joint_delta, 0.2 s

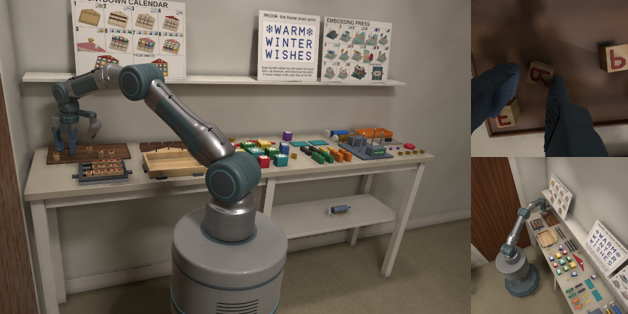R joints -49 53 58 -5 60 -116, 542 552 30, 16 6 -99, -22 -97 -9, 32. Torso joints 39. Base. Camera -867 211 609, 90 -21 -38, -19 -98 9

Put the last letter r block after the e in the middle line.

R500501506500493501500 B500500500
